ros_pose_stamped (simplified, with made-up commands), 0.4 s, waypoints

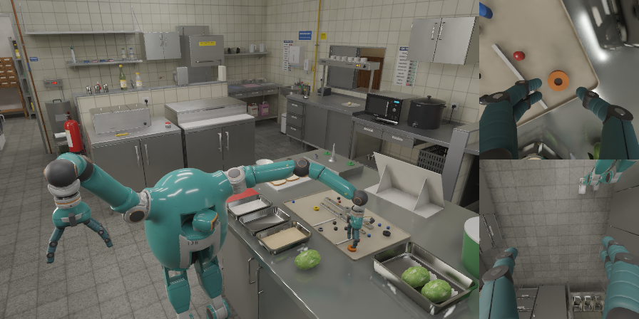R 386 -456 444, 0 0 -100, 0 100 0, 126, tips 0 -75 146, 12 74 147, -12 74 147. L 419 665 57, 0 -1 -100, 79 -61 0, 53, tips 0 35 146, 12 -34 146, -12 -35 147. Base. Camera 1233 -424 1003, -80 46 -38, 50 87 -1
right_pose: {position: {x: 0.3856, y: -0.4564, z: 0.4438}, orientation: {x: 0.000, y: -1.000, z: 0.001, w: 0.001}}
right_gripper: {position: 0.1261}
right_thumb: {thumb_x: 0.0000, thumb_y: -0.0749, thumb_z: 0.1456}
right_index: {index_x: 0.0115, index_y: 0.0736, index_z: 0.1467}
right_middle: {middle_x: -0.0115, middle_y: 0.0736, middle_z: 0.1467}
left_pose: {position: {x: 0.4187, y: 0.6655, z: 0.0573}, orientation: {x: 0.898, y: 0.439, z: -0.001, w: 0.003}}
left_gripper: {position: 0.0526}
left_thumb: {thumb_x: 0.0000, thumb_y: 0.0353, thumb_z: 0.1456}
left_index: {index_x: 0.0115, index_y: -0.0343, index_z: 0.1464}
left_middle: {middle_x: -0.0115, middle_y: -0.0346, middle_z: 0.1470}
base: {forward: 0.0000, left: 0.0000, turn_left: 0.000}

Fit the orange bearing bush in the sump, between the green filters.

right_pose: {position: {x: 0.3855, y: -0.4564, z: 0.4437}, orientation: {x: 0.000, y: -1.000, z: 0.001, w: 0.001}}
left_pose: {position: {x: 0.4186, y: 0.6670, z: 0.0170}, orientation: {x: 0.898, y: 0.441, z: -0.001, w: 0.003}}
left_gripper: {position: 0.0527}
left_thumb: {thumb_x: 0.0000, thumb_y: 0.0349, thumb_z: 0.1457}
left_index: {index_x: 0.0115, index_y: -0.0344, index_z: 0.1464}
left_middle: {middle_x: -0.0115, middle_y: -0.0347, middle_z: 0.1469}
